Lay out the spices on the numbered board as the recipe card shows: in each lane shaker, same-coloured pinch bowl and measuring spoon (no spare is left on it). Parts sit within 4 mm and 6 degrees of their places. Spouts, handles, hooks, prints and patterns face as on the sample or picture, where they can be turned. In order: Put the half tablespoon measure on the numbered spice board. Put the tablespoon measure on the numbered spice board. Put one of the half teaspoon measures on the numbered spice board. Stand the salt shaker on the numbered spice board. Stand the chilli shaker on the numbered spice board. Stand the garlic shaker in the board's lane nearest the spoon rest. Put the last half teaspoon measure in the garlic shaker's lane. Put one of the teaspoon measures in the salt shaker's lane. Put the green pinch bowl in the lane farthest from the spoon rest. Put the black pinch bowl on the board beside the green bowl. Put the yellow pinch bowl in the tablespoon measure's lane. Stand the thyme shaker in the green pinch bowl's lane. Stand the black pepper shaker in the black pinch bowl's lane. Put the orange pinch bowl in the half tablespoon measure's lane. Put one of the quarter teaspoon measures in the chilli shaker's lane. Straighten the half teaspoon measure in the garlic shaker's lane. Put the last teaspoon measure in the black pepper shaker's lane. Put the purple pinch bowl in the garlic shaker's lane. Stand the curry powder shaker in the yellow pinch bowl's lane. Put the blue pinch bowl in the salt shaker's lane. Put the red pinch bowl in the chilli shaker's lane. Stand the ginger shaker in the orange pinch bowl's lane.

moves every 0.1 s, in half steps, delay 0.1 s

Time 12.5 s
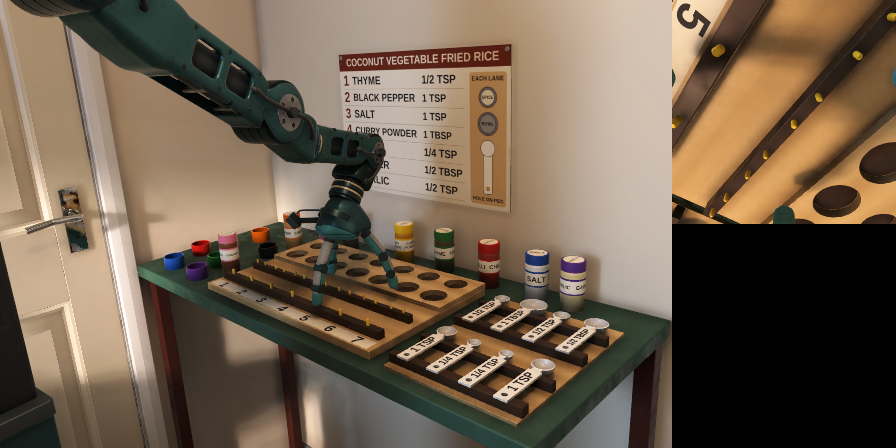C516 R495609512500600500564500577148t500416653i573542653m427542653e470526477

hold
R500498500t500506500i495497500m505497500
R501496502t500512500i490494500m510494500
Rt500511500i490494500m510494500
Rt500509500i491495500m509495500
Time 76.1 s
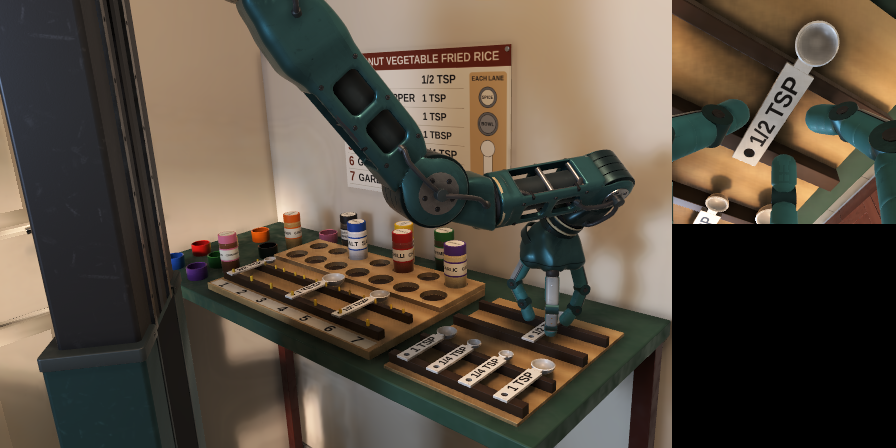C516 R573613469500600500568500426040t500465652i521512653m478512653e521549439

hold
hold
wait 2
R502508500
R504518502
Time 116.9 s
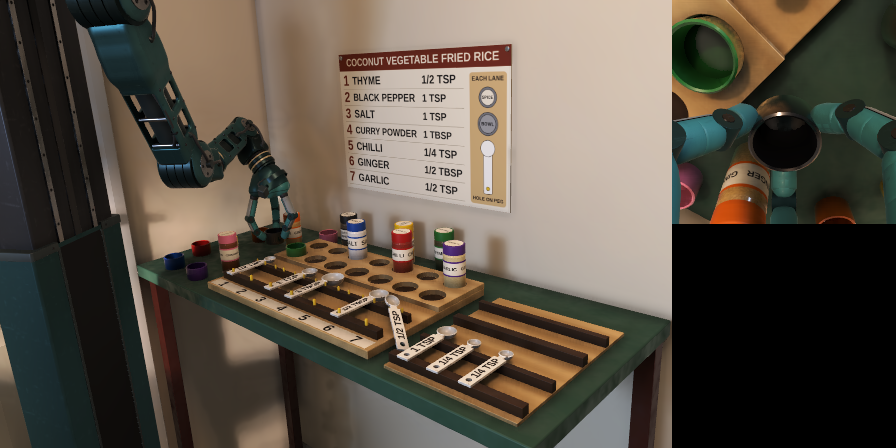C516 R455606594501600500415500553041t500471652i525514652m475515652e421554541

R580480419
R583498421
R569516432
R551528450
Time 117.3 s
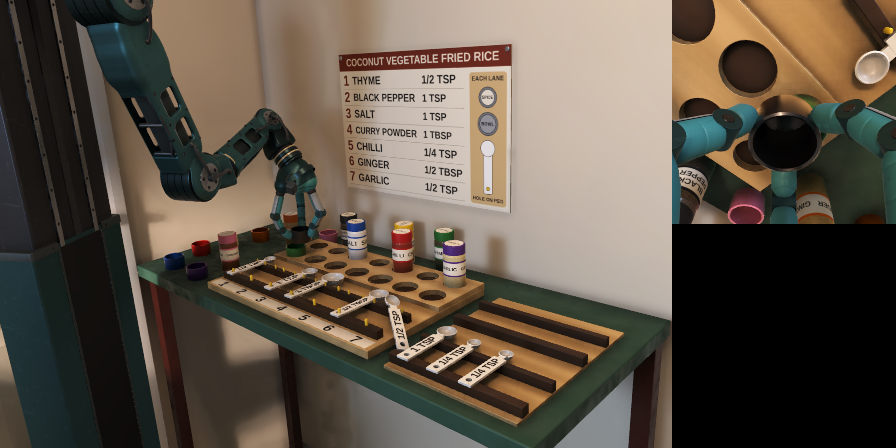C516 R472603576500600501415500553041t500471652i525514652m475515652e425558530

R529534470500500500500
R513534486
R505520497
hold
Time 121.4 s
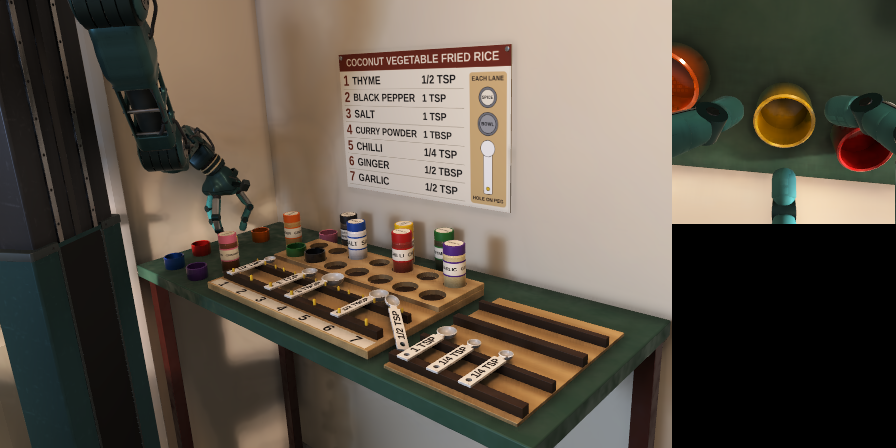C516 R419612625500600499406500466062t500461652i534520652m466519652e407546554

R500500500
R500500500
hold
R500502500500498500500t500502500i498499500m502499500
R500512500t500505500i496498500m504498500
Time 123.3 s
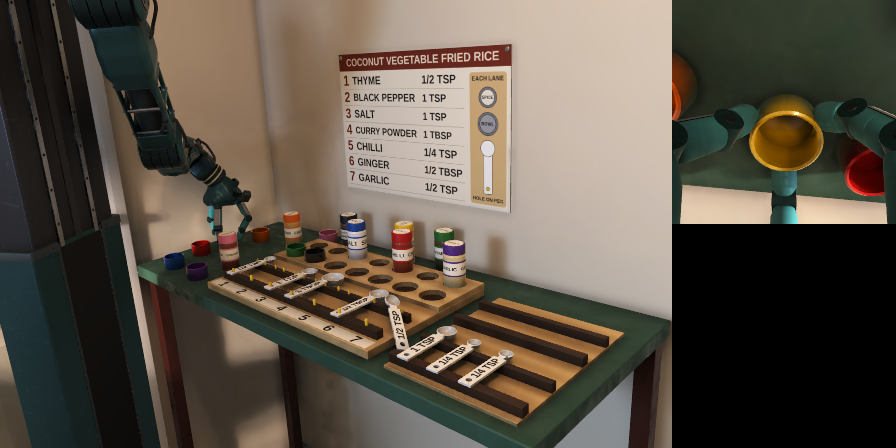C516 R419617625500600500406500466041t500472652i526515652m476514652e407546554

R530462472500514500500
R549464450500524500500
R568468429500534500500
R580472417499542498500
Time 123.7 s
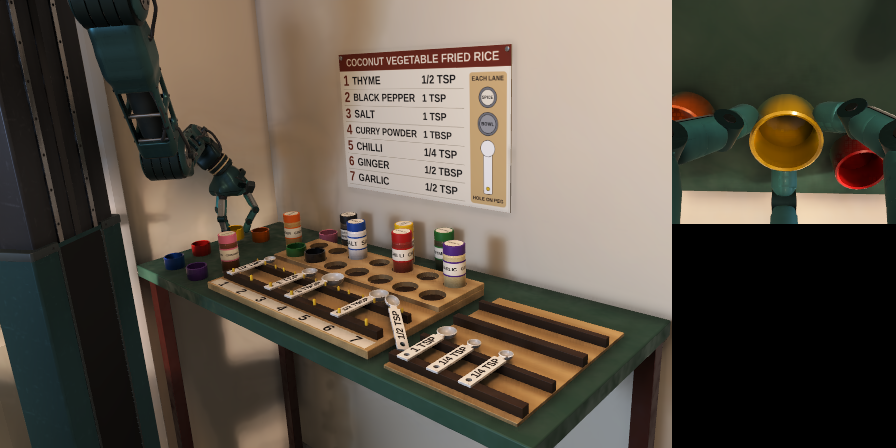C516 R427609617500600501402500479041t500472652i526515652m476514652e410550548

R587478411499546498500
R588480409500546500500
R588482409498544501500
R588484409498546499500
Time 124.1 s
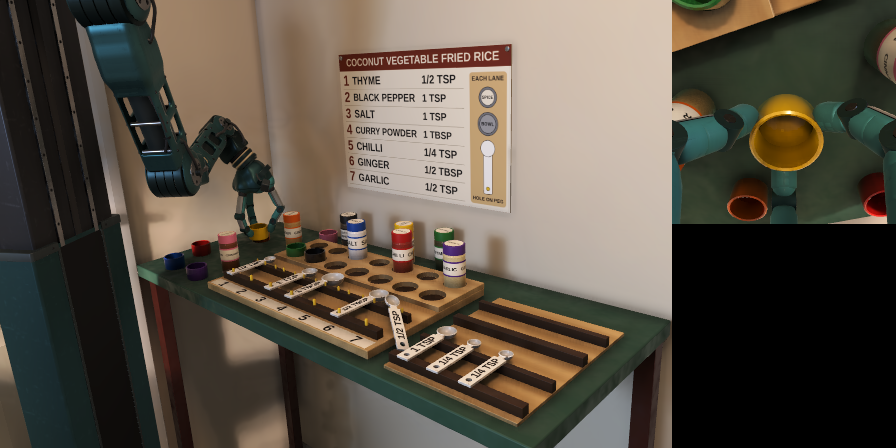C516 R446604597500600501401500513041t500472652i526515652m476514652e416557536

R588490409499546498500
R590494409499546498500
R590496409500546500500
R588496409500546500500
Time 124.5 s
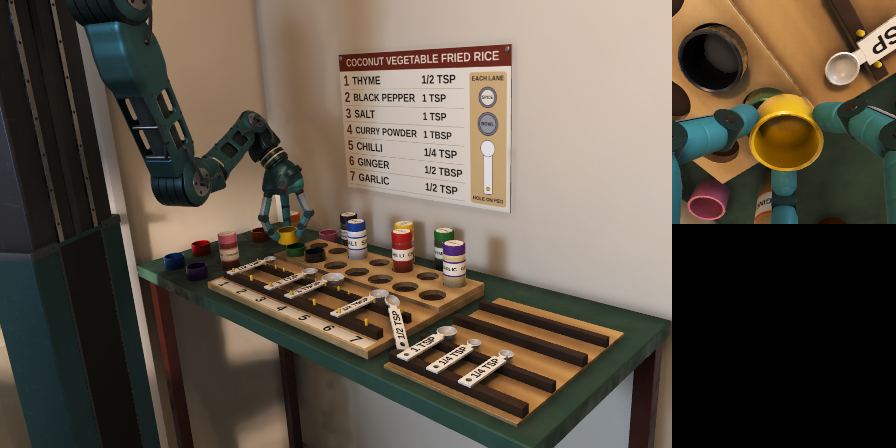C516 R465602577501600501411500546041t500472652i526515652m476514652e422559527

R590496409499546498500
R588494411499546498500
R589498419500546500500
R585506428500542500500
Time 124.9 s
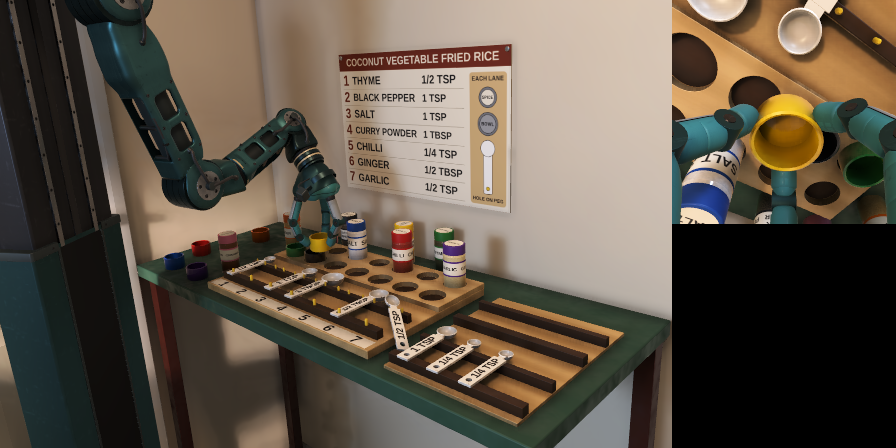C516 R485601557501600502432499574041t500472652i526515652m476514652e428560522

R573520446498534501500i483489492
R559532464496526501500i483488492
R537534482496516499500i483488492
R515530494498508499500i483488492
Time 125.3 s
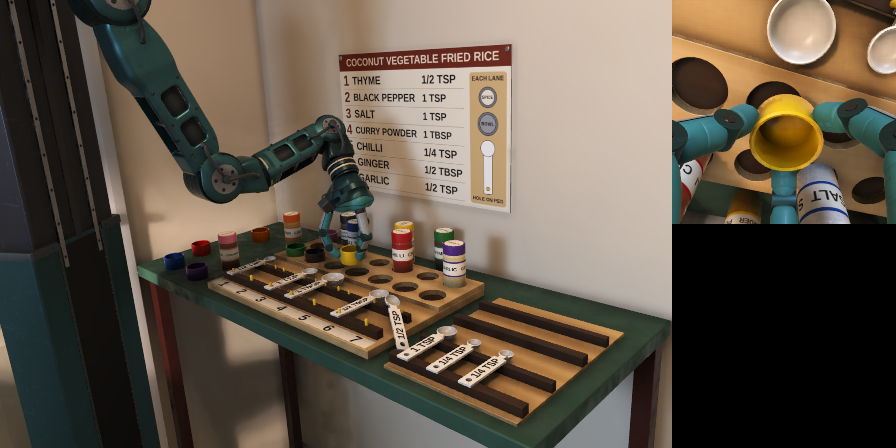C516 R499607547499600501452499588041t500472652i526515652m476514652e438557522

R504518499i483488492
Ri483488492
Ri483488492
Ri483488492
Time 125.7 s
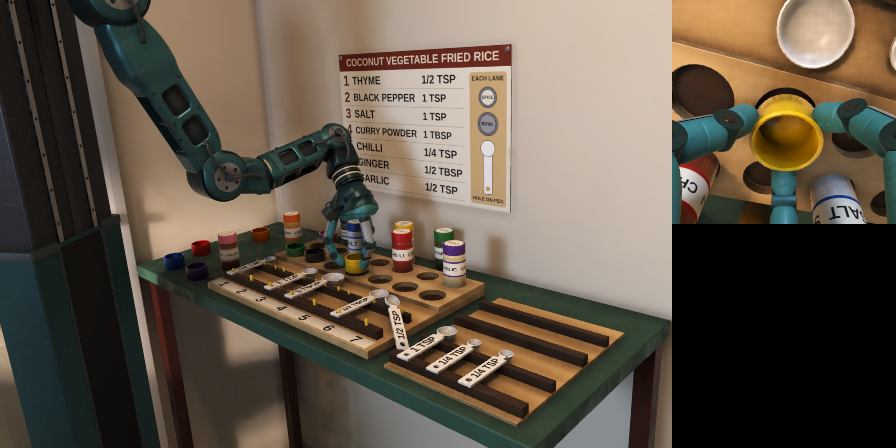C516 R500610546500600500454500589041t500472652i526515652m476514652e439556523

Ri483488492
R500502500i483488492
R499504498i483488492
R499508498i483488492
R498510499i483488492
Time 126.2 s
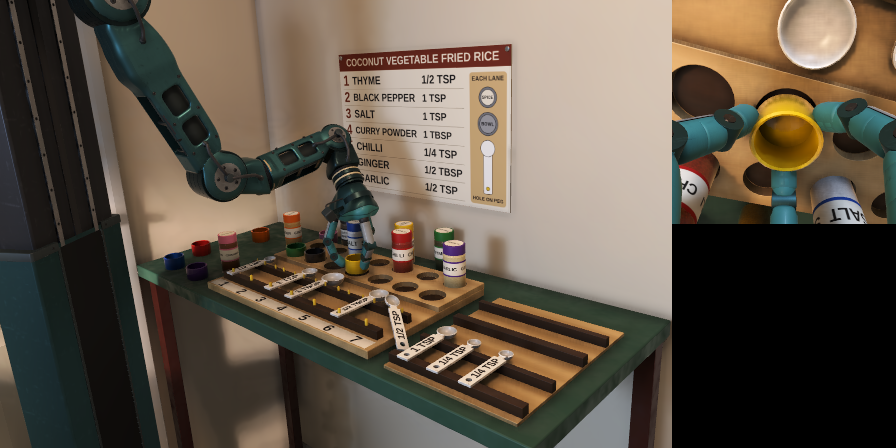C516 R500610546500600500454500589041t500472652i526515652m476514652e439556523

R498510499i483488492
R500510500i483488492
R500512500i483488492
R500508500i483488492
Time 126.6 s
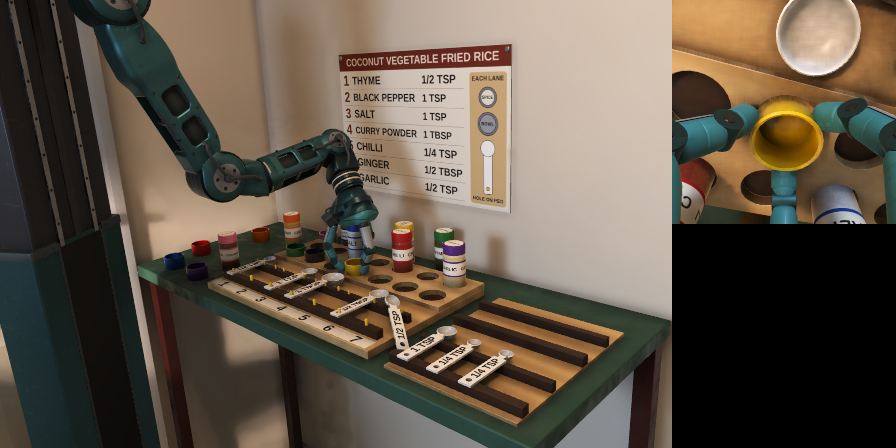C516 R500613546500600500454500589041t500472652i526515652m476514652e439557523

Ri483488492
Ri483488492
Ri483488492
Rt500513495i484488493m515492494
Rt500506498i492494497m507496497
R500500500t500499500i500500501m500500501
Ri501500500m499500500
Rt500499500i501501500m499501500
R502488499t500498499i502501499m498501499
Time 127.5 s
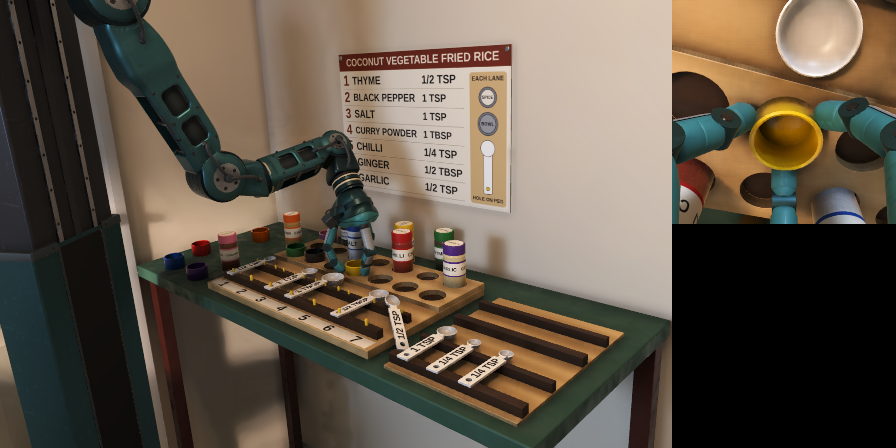C516 R500613546500600500454500589045t500470652i528516653m474515652e439557523

R506470498500498500500t500497500i503501500m497502500
R520446497499490498500t500493500i505503500m495503500
R539426492500478494500i504502500
R556422492502470491500t500496500i502501500
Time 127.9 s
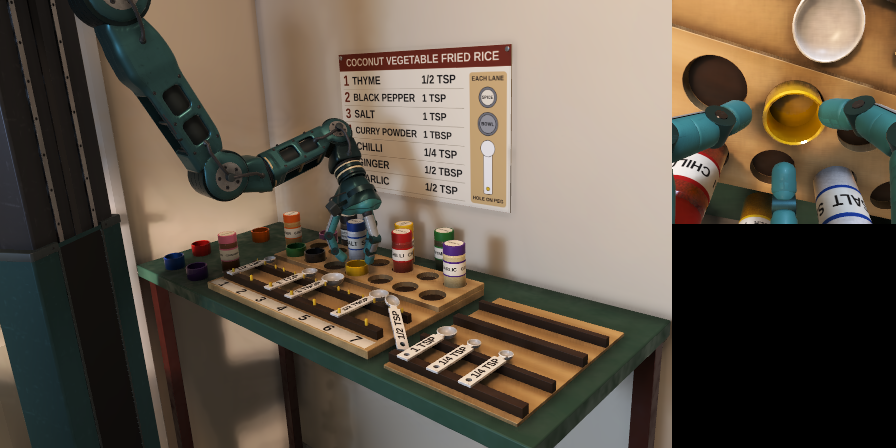C516 R503605546501600500449501586053t500465652i531518652m471517652e440556523

R569428495504464491500m498501500
R580444504504460491500
R589460516503456489500
R596478527505452488500
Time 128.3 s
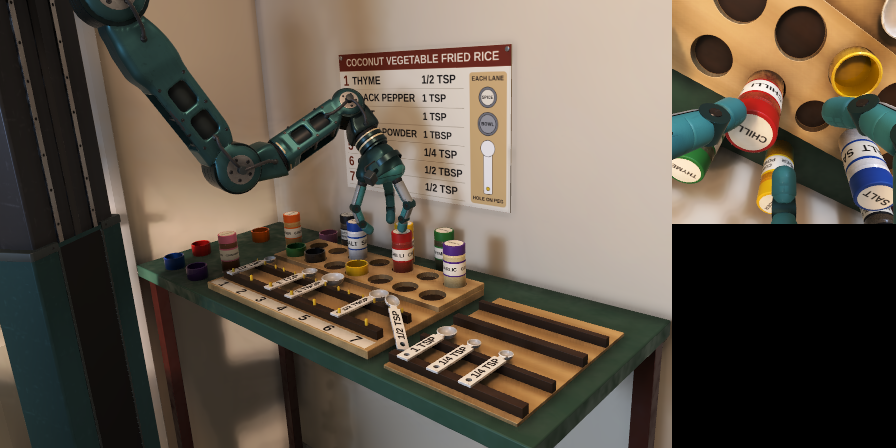C516 R519591546508600504427503568058t500463652i532519652m468518652e446553523

R604490533507450488500
R595502533507456488500
R575514528505464488500
R550524518504474491500
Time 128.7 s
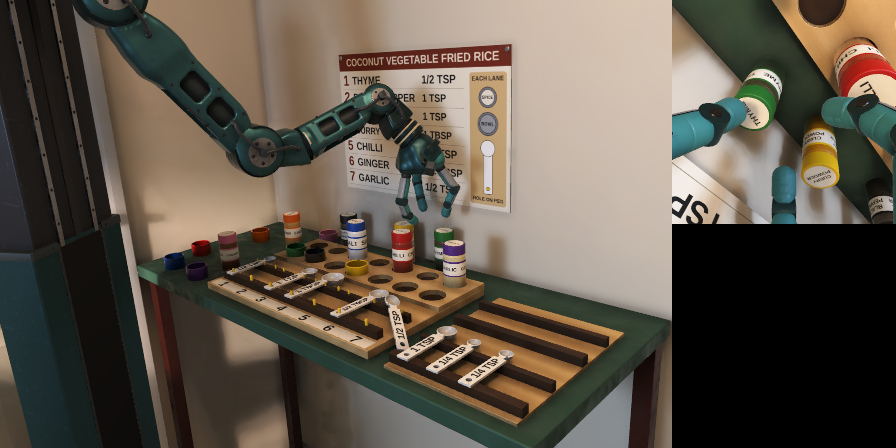C516 R540589552513599511408507540058t500463652i532519652m468519652e457547525

R528530511503486495500
R512524505501494498500
hold
hold
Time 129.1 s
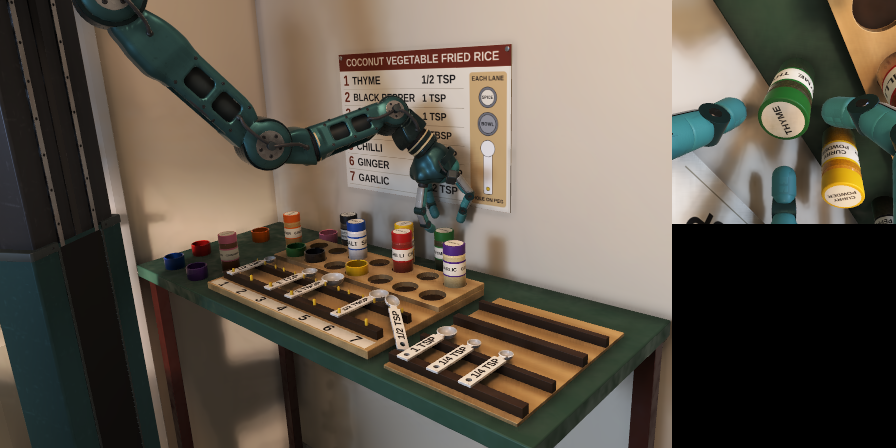C516 R546594555514598514405510530058t500463652i532519652m468519652e461544525

hold
R501520504501502498500t500503500i497498500m502499500
R502538508t500504500i496498500m504498500
R502542508t500504500i496498500
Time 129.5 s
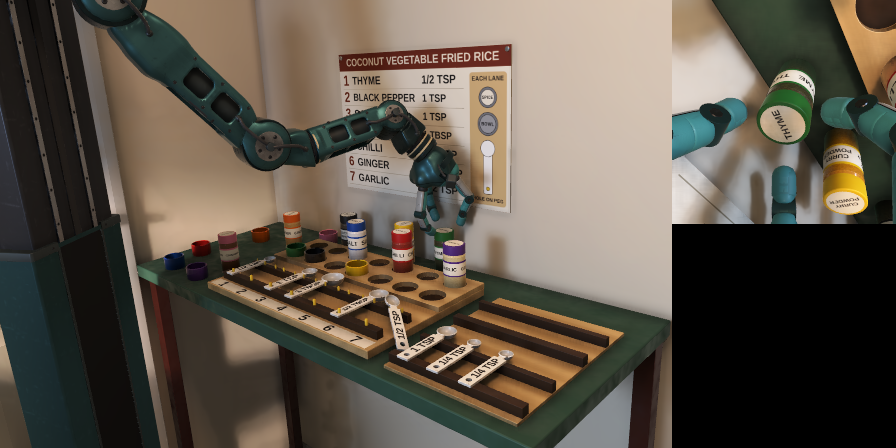C516 R546597555516598514405511531055t500464652i531518652m469518652e461544525

R506534507t500504500i496498500m504498500
R503520503t500504500i496498500m504498500
R500506500t500504500i496498500m504498500
Rt500504500i496498500m504498500
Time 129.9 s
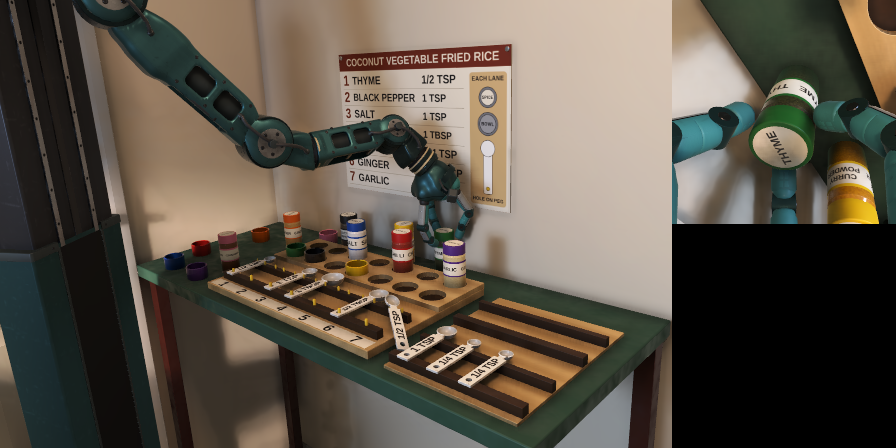C516 R547603556516598514406511531045t500470652i526515652m473515652e462543526

Rt500504500i496498500m504498500
Rt500499500i499500500m504498500
Rm504498500
Rt500504499i495497498m504498499
R500500500t500511497i488493495m510494495
Rt500516495i481489492m516491492
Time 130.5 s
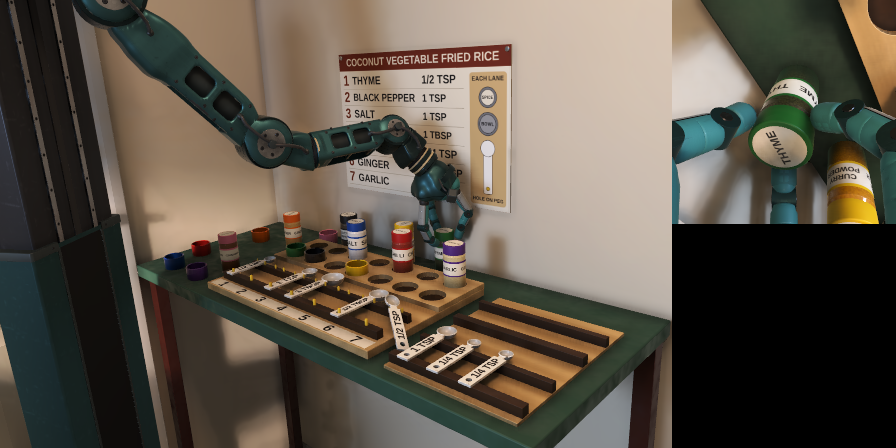C516 R547603556516598514406511531040t500470652i525514653m477513653e461543526

Rt500510496i486492494m512493494
R500496500m511494495
R494482502
R484466502499500502500
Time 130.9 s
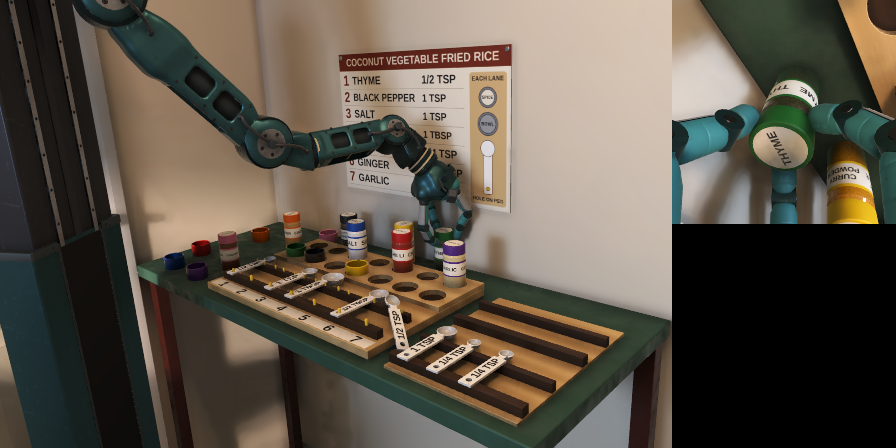C516 R547603556516598514406511531037t500473652i524514652m478513652e461543526

R458454507497498503500
R435446513497498505500
R414448520495498505500t500511496i485492493m513493494
R406454528493496506500t500513495i483491492m515492493
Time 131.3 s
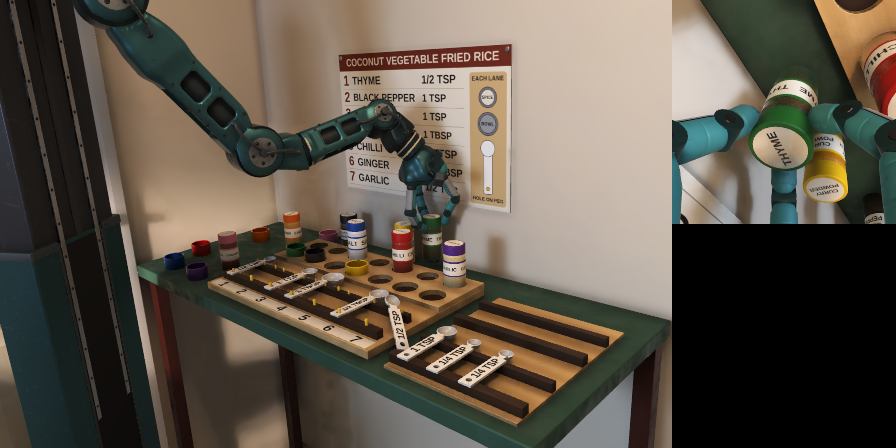C516 R539594558514598513405509530037t500473652i524514652m478513652e456548525

R414466535497496505500t500514495i481490491m516491492
R431476543501496502500i481490491
R445486558504496499500i481490492
R454494570505496497500i481490492
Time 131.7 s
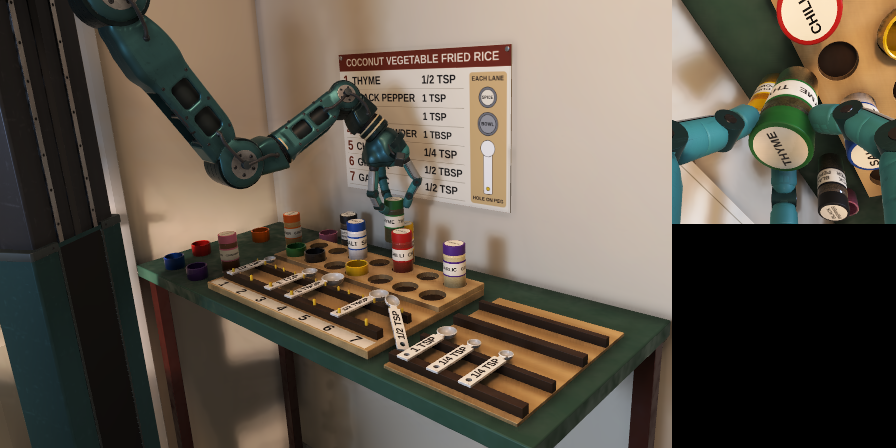C516 R520586565512599511404508528036t500473652i524514652m478512652e446552527

R454498570507496494500
R447500565506496492500i481490492
R432504555503496495500i481490491m516492493
R415508547500496500500i481490491m516492493
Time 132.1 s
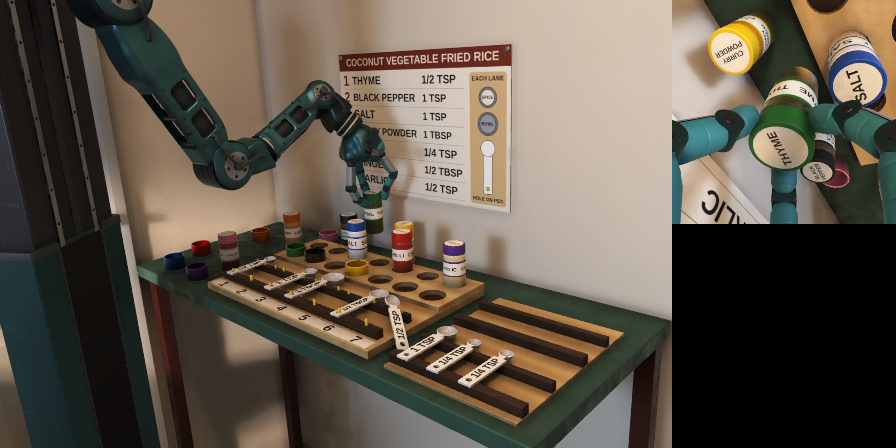C516 R510585580516597516404512525036t500473652i524514652m478512652e440553531

R402512544499496502500i481491491m516492493
R397518541499494502500i481491491m516492493
R412524535i481491491m516492493
R433530530501496502500i481491491m516492493
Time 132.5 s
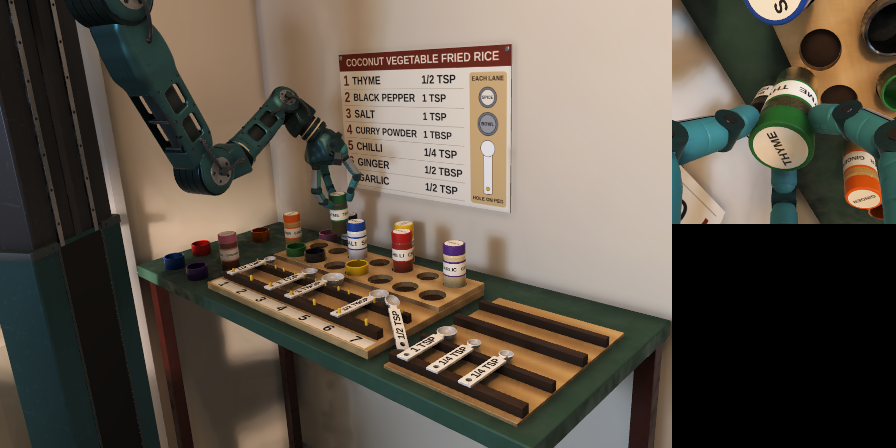C516 R489588590515598516403512522036t500473652i524514652m478512652e430556532

R459532519i481491491m516492493
R482530509i481491491m516492493
R495516503i481491491m516492493
R498504501i480491491m516492493
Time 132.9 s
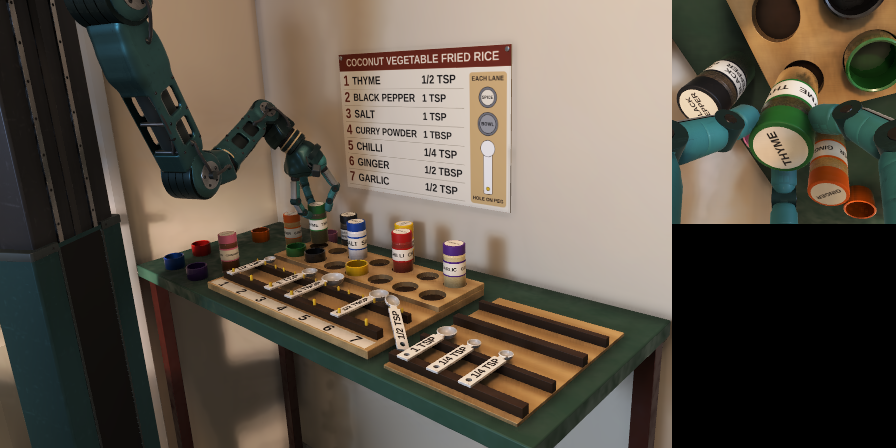C516 R479595595515598516403511520036t500473652i524514652m478512652e425557531

Ri480491491m516492493
Ri480491491m516492493
Ri480491491m516492493
R499502498499500502500i480491491m516492493
R499504498497500503500i480491491m516493493
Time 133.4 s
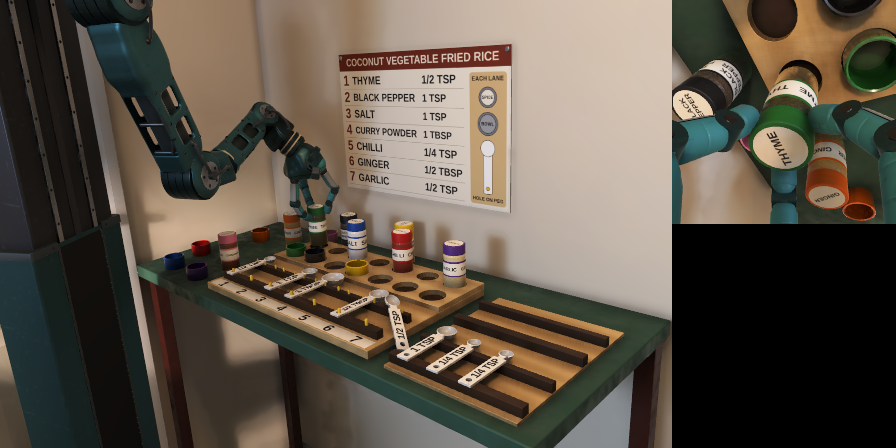C516 R479595595514598516403511520036t500473652i524514652m478512652e425557531

R499506498497500503500i480492491m516493493
R500508500i480492491m516493493
R500510500i480492491m516493493
R500510500i480492491m516493493
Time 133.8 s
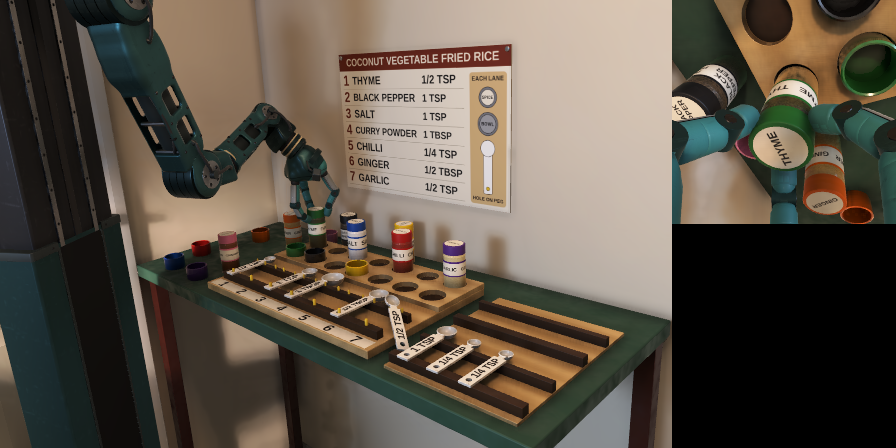C516 R479597594512598514402509520036t500473652i524514652m478512652e426557532

R499510498i480492491m516493493
R500508500i480492491m516493493
R500504500i480492491m516493493
Ri480492491m516493493
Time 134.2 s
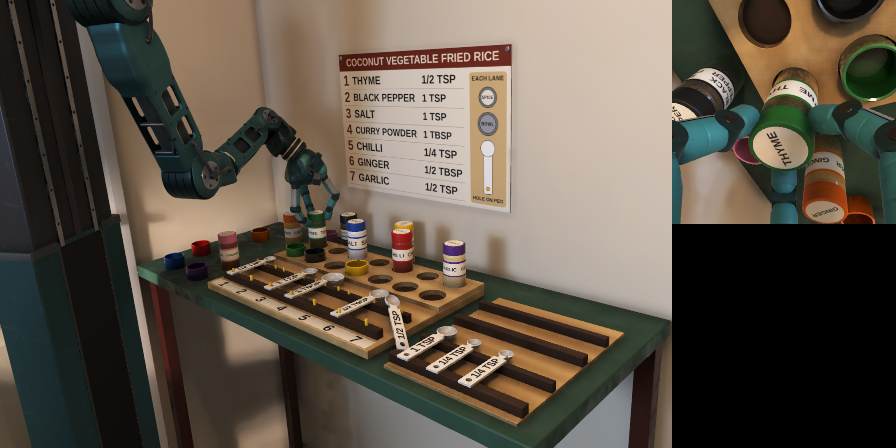C516 R479599594512598514402509520036t500473652i524514652m478512652e426557532

Ri480492491m516493493
Ri481493492m516493494
Rt500506498i490496497m508497497
R500500500t500499500i500500501m501500500
Ri501500500m499500500
Rt500499500i501501500m499501500
R502490499t500498500i501501499m498501500
R502472499t500497500i503501500m497502500
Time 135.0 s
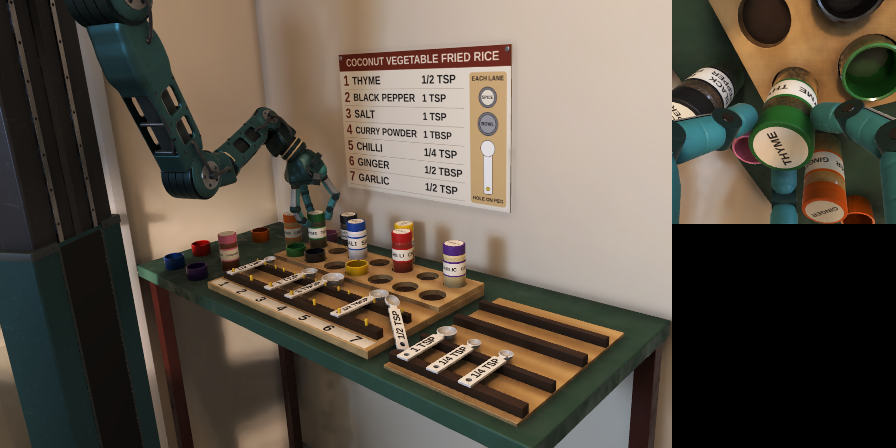C516 R479599594512598514402509520040t500471652i525515653m477513652e426557532

R509460504499504502500t500493500i506504500m493504500
R523456509495508505500
R543466516492514510500i504502500m495503500
R564484525487522514500
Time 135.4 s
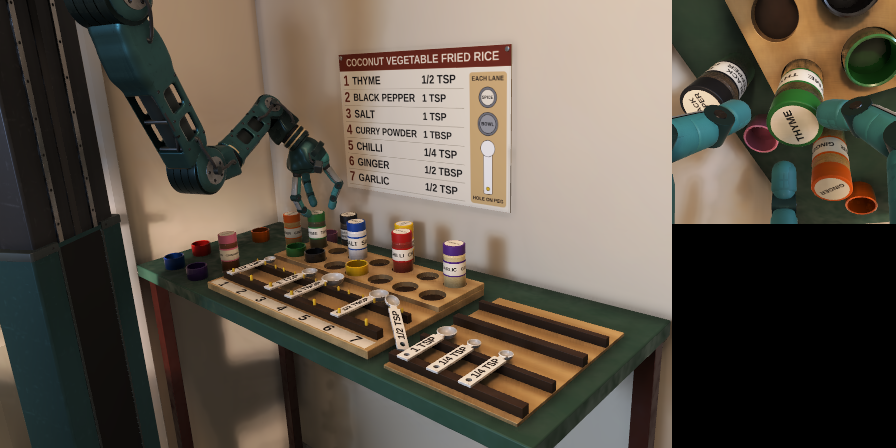C516 R481591595511599513403508522052t500465652i530517653m471517652e428555536

R573504527485526514500
R566522524489524513500
R545532515492516508500
R522532507495508503500
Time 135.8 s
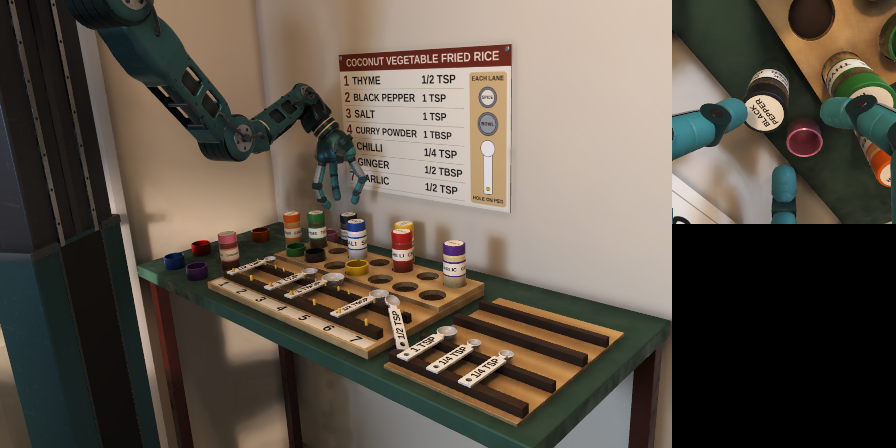C516 R495592600501600502408501539056t500464652i532518653m469518652e442542550

R506522500
hold
R500502500
hold
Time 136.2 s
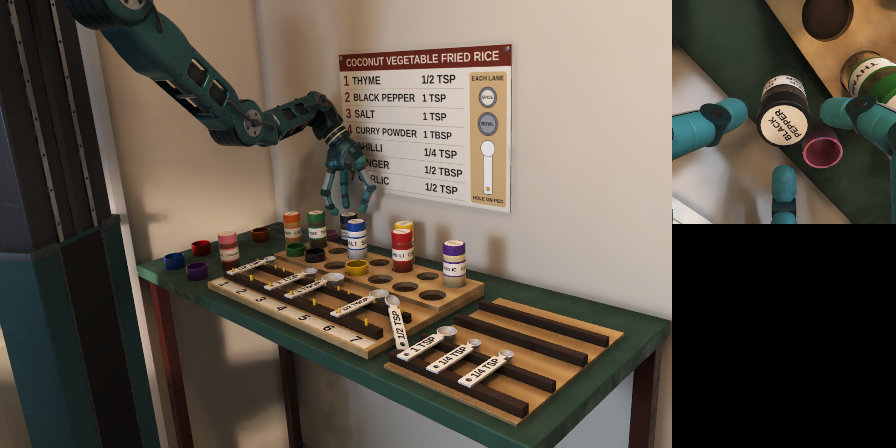C516 R498596601500600500409500542056t500464652i532518653m469518652e445537554

Ri499499500
R500508500t500504500i495497500m504498500
R499522502500502500500
R499528502t500504500i495497499m504498500
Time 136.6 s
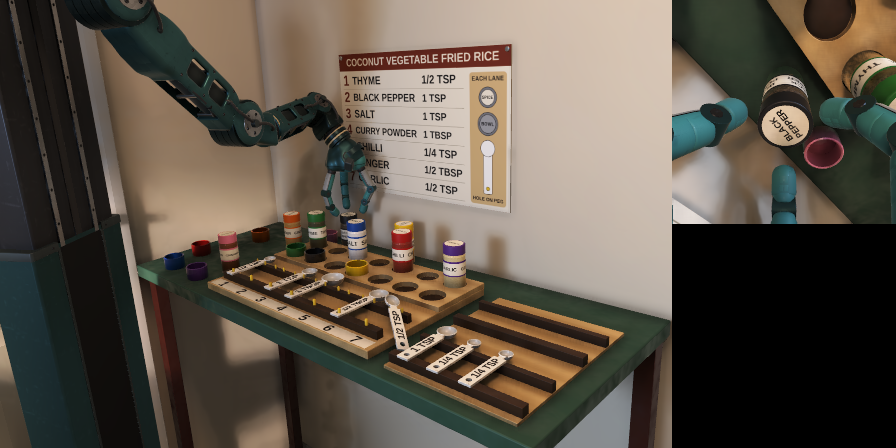C516 R498597601500600500409500542054t500464652i530517653m469518652e445537554

R498526501t500504500i495497499m504498500
R500518500t500504500i495497500m504498500
R500508500t500504500m504498500
Rt500504500i496498500m504498500
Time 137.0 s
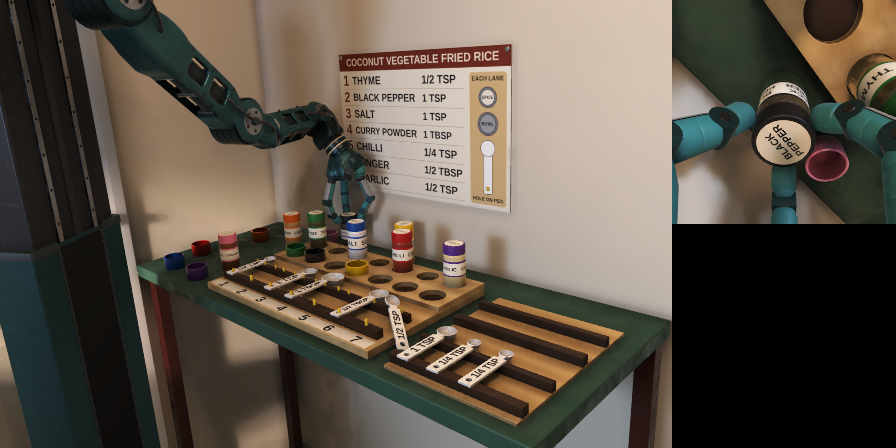C516 R498603601500600500410500543042t500470652i524514652m474515652e446536554

Rt500499500i501500500m504498500
Rt500503499i495497498m504498499
Rt500508497i488493495m510494496
Rt500511496i486492494m512493494
hold
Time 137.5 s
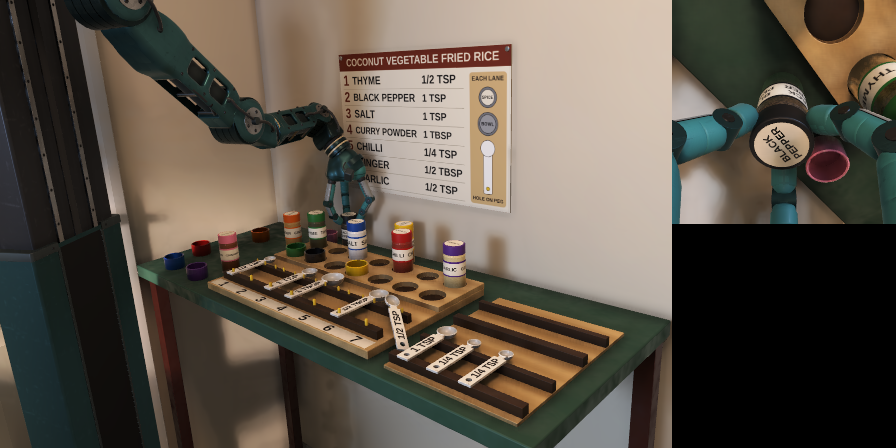C516 R498603601500600500410500543037t500472652i522513652m477513652e446536555

hold
R499490498
R499474496502500499500
R496460485
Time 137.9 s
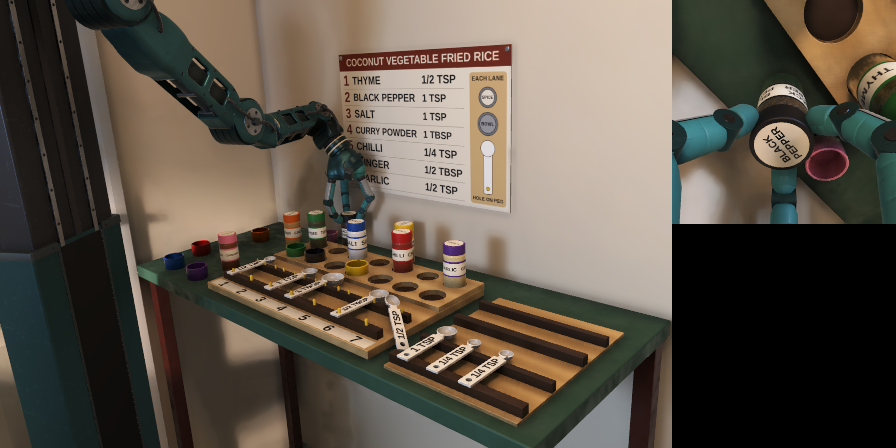C516 R498601601500600500410500543036t500472652i522513652m478513652e446537554

R492450469501498498500
R481454451t500511496i486491493m512493494
R471464435t500513496i484490493m514492494
R470484433t500514495i483489492m516491493
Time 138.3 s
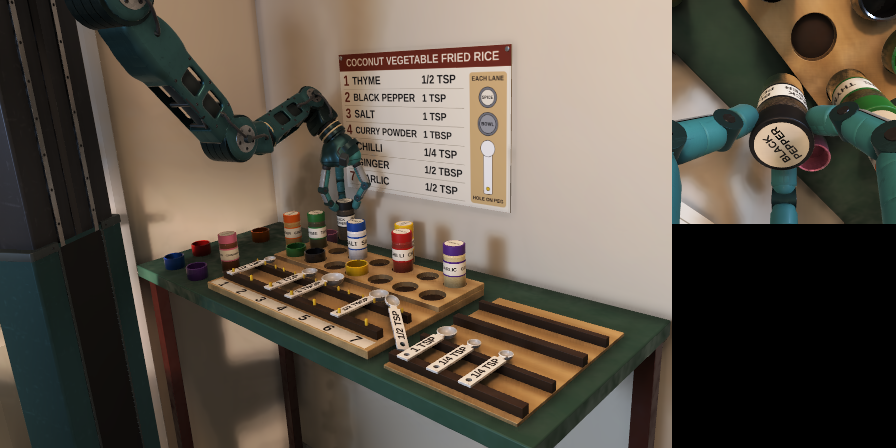C516 R495592593501600501409501542036t500472652i522513652m478513652e442544548

R475502442499500502500i483489492
R484516463
R491524482i483489492
R497520495
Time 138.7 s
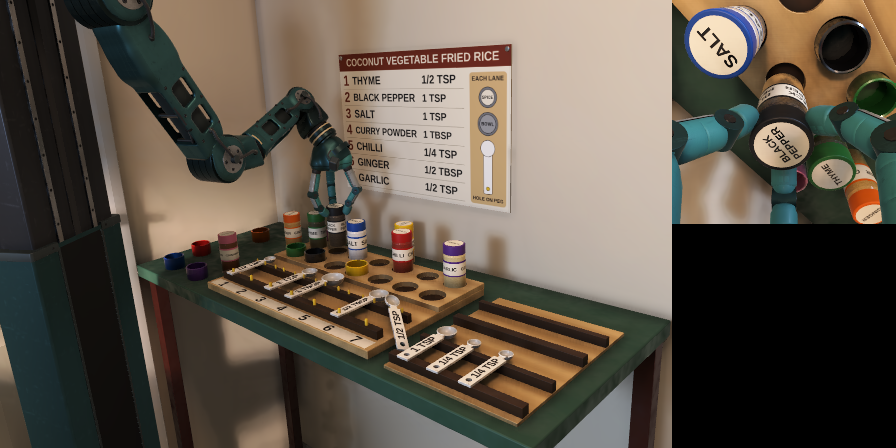C516 R490593583501600501409500542036t500472652i522512652m478513652e437551538

hold
hold
R500498500i483489491
Ri483489491
R500500500498498501500i483489492
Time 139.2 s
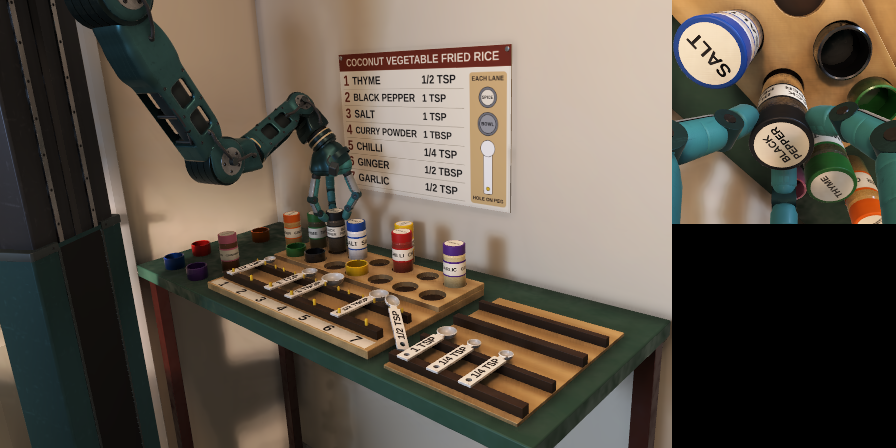C516 R490595582500600501409500542036t500472652i522512652m478513652e436552537

R500502500i484489492
R500504500498498499500i484489492
R498508501i484489492
R498510499i484489492
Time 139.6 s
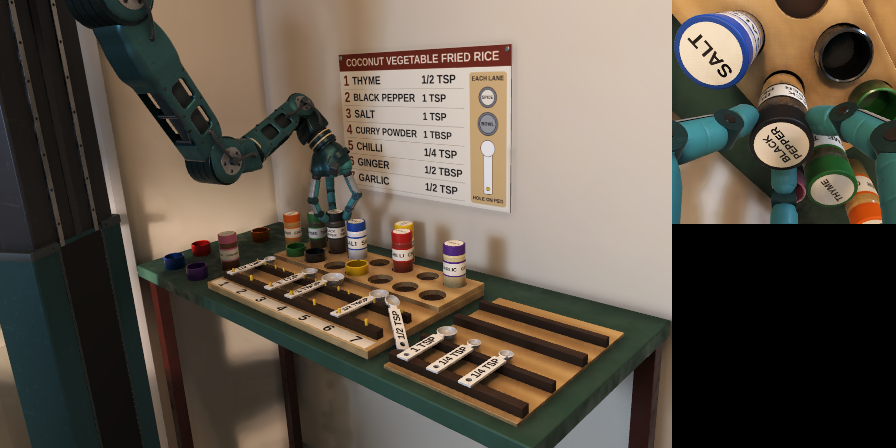C516 R490595582501600499409501540036t500472652i522512652m478513652e436552537

R499512498i484489492
R502512499i484489492m515490493
R500508500i484489492m515490493
R500504500i484489492m515490493
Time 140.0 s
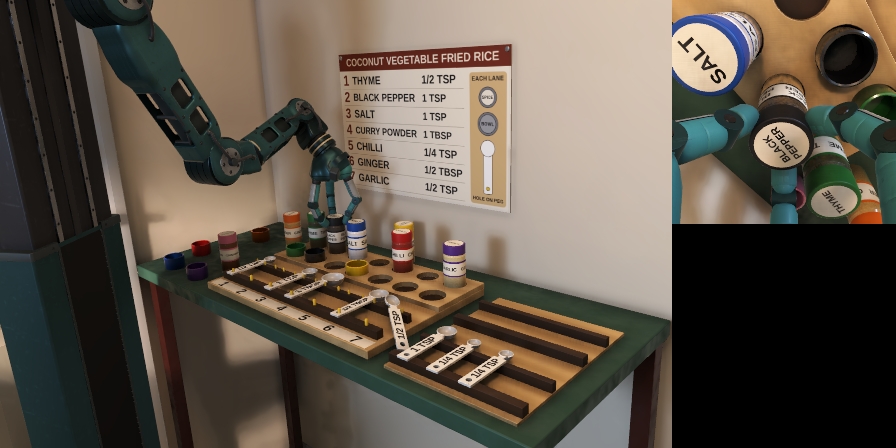C516 R490598582501600499409501540036t500472652i522512652m478513652e436552537

Ri484488492m515490493
Ri484488492m515490493
Ri484488492m515490493
Rt500509497i489492495m510493496
Rt500502499i497498499m502498499
Rt500499500i501500500m499500500
R500500500t500499500i501501500m499501500
R500494500t500498500i502501500m499501500
R498480501500498500500t500498500i502501500m498501500
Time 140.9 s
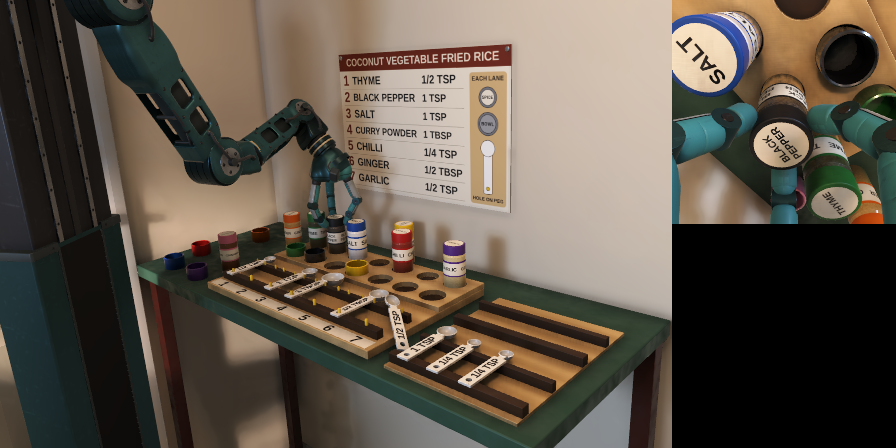C516 R490598582501600499409501540039t500471652i523513652m476514652e436552537

R493466506500494500500t500493500i507504500m494503500
R484462519500486500500t500490500i510506500m491505500
R472468534500476500500t500492500
R453480551500462500500t500497500m495503500
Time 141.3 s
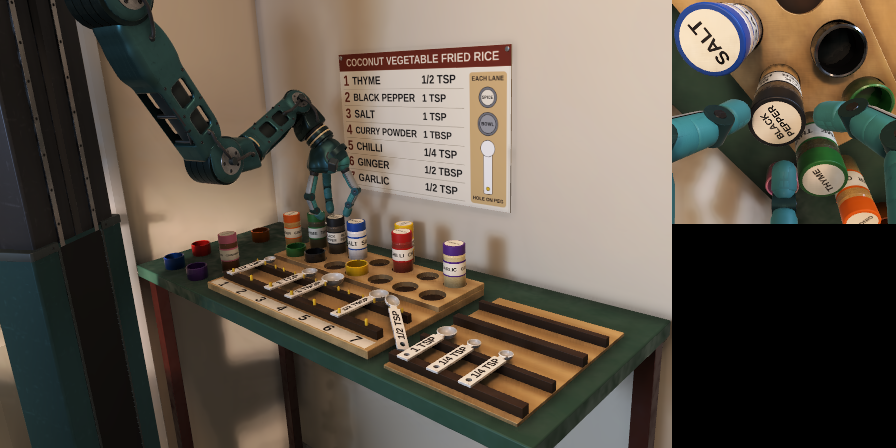C516 R488592584501600499407501536052t500464652i529517653m471517652e435552538

R437492566501450502500
R421504578501442502500
R414512584500436500500
R411520587500434500500
